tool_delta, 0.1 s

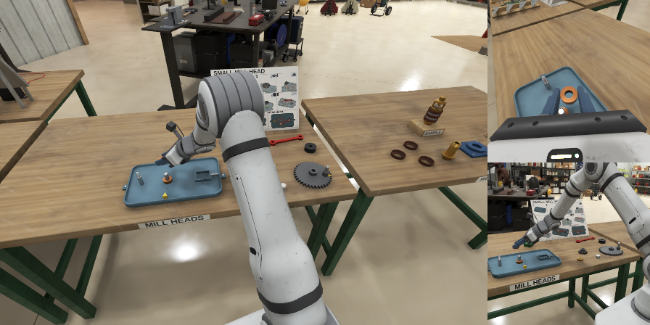R -302 576 670, -78 57 26, 31 -1 95, 33. Base. Head -20 42. Camera 679, 0 66 75, 100 0 0

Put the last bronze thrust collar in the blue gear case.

R512462506508500494489
